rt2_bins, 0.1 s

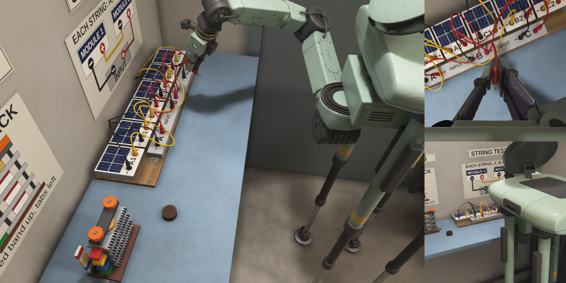R 680 -210 183, 36 -18 -92, -46 -89 -1, 11. Camera 499 699 806, 8 -67 -74, -99 -12 -1

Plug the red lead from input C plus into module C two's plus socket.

0 137 107 128 125 120 135 238
